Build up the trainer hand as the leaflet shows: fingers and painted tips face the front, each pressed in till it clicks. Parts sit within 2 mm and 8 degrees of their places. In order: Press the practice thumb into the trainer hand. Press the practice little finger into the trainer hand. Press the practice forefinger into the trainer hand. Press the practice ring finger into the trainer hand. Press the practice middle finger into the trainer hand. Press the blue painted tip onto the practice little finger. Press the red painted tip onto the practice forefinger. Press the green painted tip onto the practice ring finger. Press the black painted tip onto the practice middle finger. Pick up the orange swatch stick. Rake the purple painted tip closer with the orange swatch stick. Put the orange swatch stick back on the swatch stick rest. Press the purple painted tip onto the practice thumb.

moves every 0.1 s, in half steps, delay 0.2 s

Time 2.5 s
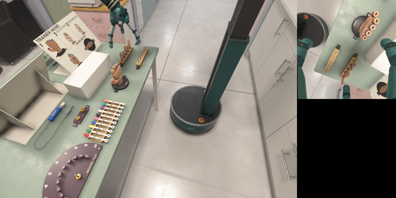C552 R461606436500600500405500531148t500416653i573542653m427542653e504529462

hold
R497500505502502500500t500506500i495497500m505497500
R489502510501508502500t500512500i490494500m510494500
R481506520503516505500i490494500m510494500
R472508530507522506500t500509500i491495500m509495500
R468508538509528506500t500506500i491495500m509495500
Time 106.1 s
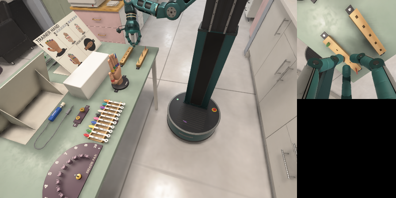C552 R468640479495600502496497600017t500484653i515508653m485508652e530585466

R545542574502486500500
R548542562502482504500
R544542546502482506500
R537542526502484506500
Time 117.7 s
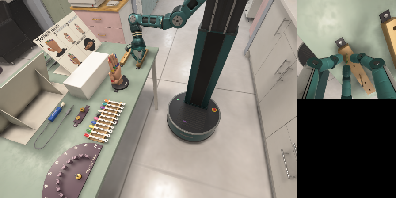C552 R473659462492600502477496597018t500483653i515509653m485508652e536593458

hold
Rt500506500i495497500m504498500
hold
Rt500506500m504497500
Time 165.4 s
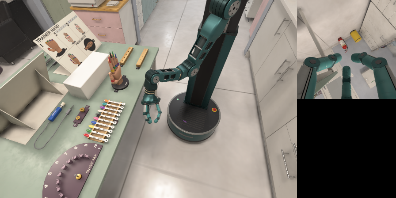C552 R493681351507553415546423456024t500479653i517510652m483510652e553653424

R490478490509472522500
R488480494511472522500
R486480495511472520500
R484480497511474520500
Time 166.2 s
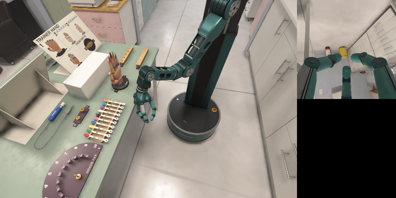C552 R487672349520570432583451473024t500479653i517510652m483510652e544646416

R465482513517474523500
R461482518517476521500
R459480520519478521500
R457478524519478521500
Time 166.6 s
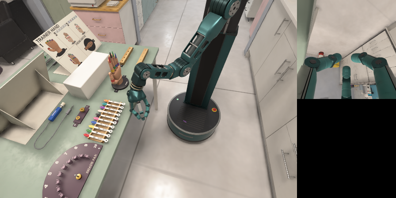C552 R479668352519583447595470488024t500479653i517510652m483510652e537640412

R453478528521478521500
R449476534523478521500
R446476538523478519500
R442474542523480517500
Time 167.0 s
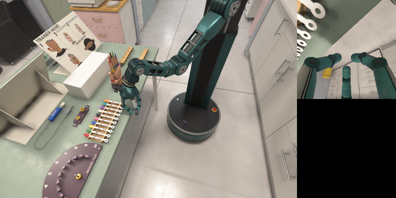C552 R469663359513593465599486501024t500479653i517510652m483510652e531634410

R438472544525480517500
R438472546525482517500
R440474544525484513500
R445476536522486509500
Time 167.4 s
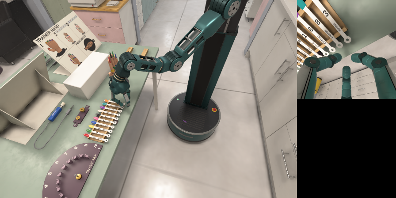C552 R457658368506598482599496514024t500479653i517510652m483510652e525628410

R453480526518490507500
R461492512512496504500
R470502501
R476510499502498500500
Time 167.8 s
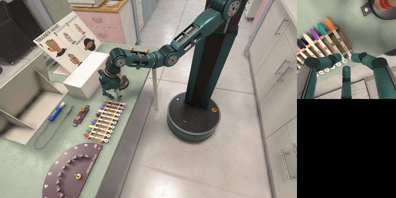C552 R444654376502600498597499522024t500479653i517510652m483510652e517616409

R482516503502498502500
R490520504
R496520504500500502500
R498512502
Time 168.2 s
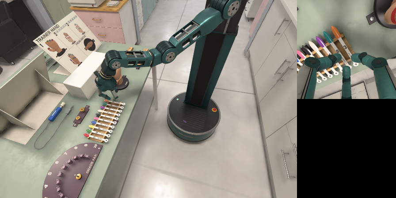C552 R440657376501600500597499523024t500479653i517510652m483510652e515612408

R500504500
hold
hold
R500510500
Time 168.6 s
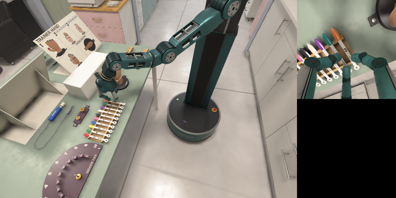C552 R440659377501600500597500523024t500479653i517510652m483510652e515613409

R500520500502502500500
R500528500502504500500
R500532498500504502500
R502530500
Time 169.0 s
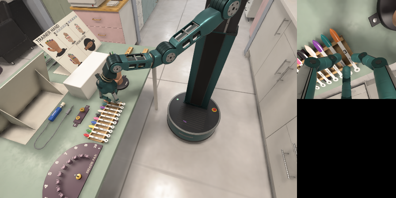C552 R440662377501600501597499522024t500479653i517510652m483510652e516613409

R502524500
R500518500
R500512500
R500506500
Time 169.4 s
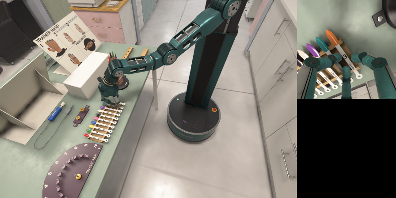C552 R440668377500600500598500521024t500479653i517510652m483510652e517615409

hold
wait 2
Rt500503499i498499500m501499500
Rt500506499i496498500m504498500
Rt500505500
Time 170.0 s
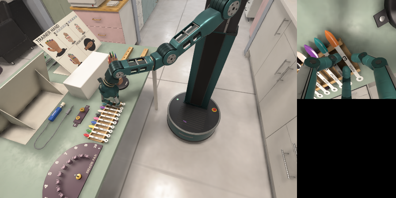C552 R440669377500600500598500521024t500479653i517510652m483510652e517616409

Rt500504500i496498500m504498500
Rt500504500i496498500m504498500
Rt500505500i499500500m504498500
Rt500499500m504497500
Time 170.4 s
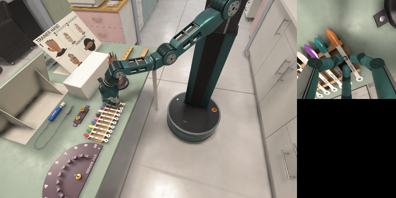C552 R440669377500600500598500521016t500484652i514508653m486508652e517616409

Ri500500499m505497500
Rt500498500m505497500
Rt500502500i497498499m502499499
Rt500507497i492495496m506496495
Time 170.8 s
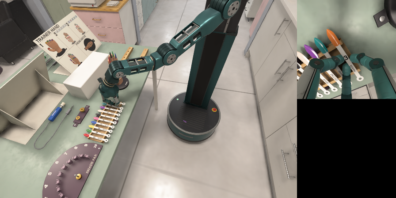C552 R440669377500600500598500521013t500485652i515509653m489506653e517616409

Rt500511495i487492493m511494492
Rt500511495i486492493m512493492
R500494500t500500502i501501503m500500503
R500488500t500500502i501501503
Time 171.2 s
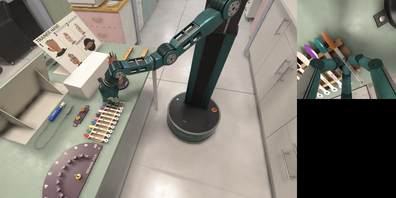C552 R440669377500600500598500521000t500490650i508505650m495503650e517616409

R500480500t500502502i500500502m501499502
R500476500t500505500i496498500
R500470500t500506500
R500468500i495497500
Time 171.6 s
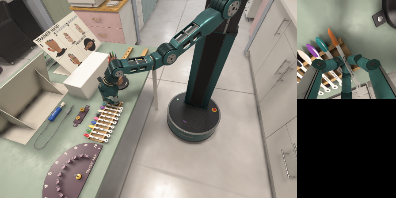C552 R440666377500600500598500521002t500490653i509505653m494503653e517615409

R500472500t500506497i494496497m508495496
R500480500t500510495i490494494m512493493
Ri489494493
R500498500t500511494i488493492m514492491
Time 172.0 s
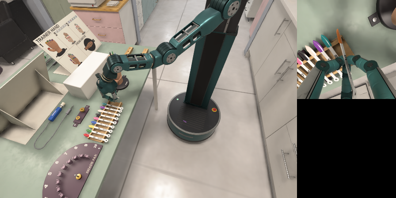C552 R440660377500600500598500521000t500492654i507504654m493504654e516614409

Ri489494493
hold
Rt500508496i492495495m511494494
Rt500507497i493496496m509495495
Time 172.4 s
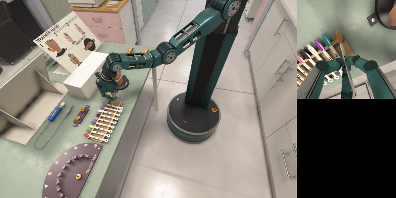C552 R440659377500600500598500521000t500494653i506503652m494504654e516613408

R500504500
R502508500500496500500t500507497
R502514500500494500500i494497497m509495495
R500518500500492500500
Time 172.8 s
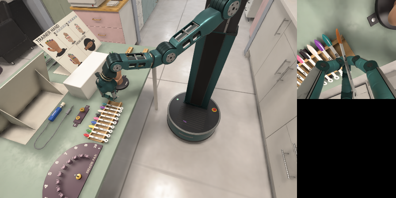C552 R440659377500600500598500521000t500493653i506503653m493504654e516613408

R502520500500492500500
R502520500500494500500
R500520500500496500500
R500518500
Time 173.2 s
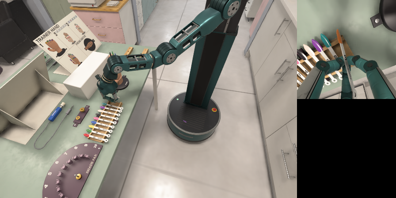C552 R440663377500600500596500526000t500493654i506504653m493504654e516615409

R500516500i493496496
R500512500t500507496
R500506500
Rm510494494
